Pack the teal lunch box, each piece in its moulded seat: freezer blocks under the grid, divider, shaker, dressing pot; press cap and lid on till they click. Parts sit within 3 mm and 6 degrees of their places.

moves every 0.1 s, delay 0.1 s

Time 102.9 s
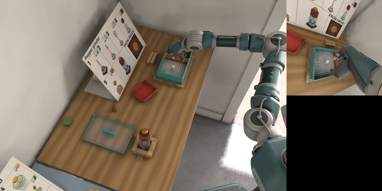C555 R541767494511599498437508577022t515521624i515573625m506543574r490541566l479538559e630700453

B523459500
B524457500
B524457500
B523459500
B521464500
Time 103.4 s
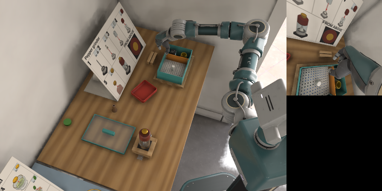C555 R524767513511599498437509577022t515521624i515573625m506543574r490541566l479538559e613700471

B517470500
B512479500
B506488500
hold
hold
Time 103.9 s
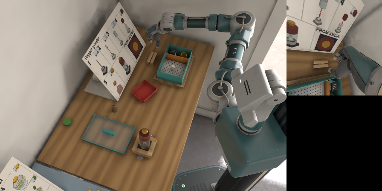C555 R516767521511599498437509577022t515521624i515573625m506543574r490541566l479538559e606700480

R501499499
hold
hold
hold
hold
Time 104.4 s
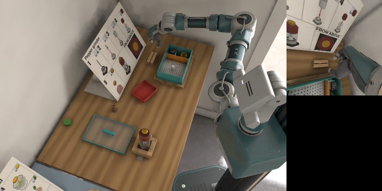C555 R517767521511599498437509577022t515521624i515573625m506543574r490541566l479538559e606700479

hold
R495501488500501500500t500496500i500503500
R488502475500502500500
R480503459500503501500
R475504450501503501500i500501500
R473505443501504501500e476507509
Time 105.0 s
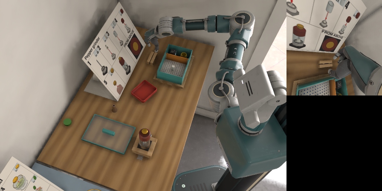C555 R511768509510599498439508579027t515518624i515576625m506543574r490541566l479538559e602699481

R472506441500504501500
R472506441500504501500
R472506441500504501500
R472506441500504501500
R472506441500504501500
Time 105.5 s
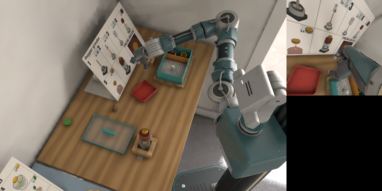C555 R497770480508600498445506583027t515517624i515576625m506543574r490541566l479538559e582705486

R472506441500505501500
R471506441500505501500
R468506443500504501500
R465506446500504501500
R461507450500504501500
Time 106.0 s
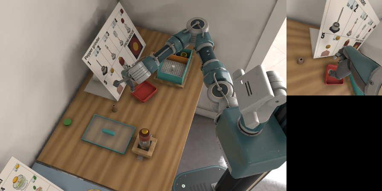C555 R481774451505600498452504587027t515517624i515576625m506543574r490541566l479538559e550717483

R457507454500505501500e437522472
R452507459500505502500
R448506465501504502500
R445508471501504502500
R443508475501504502500
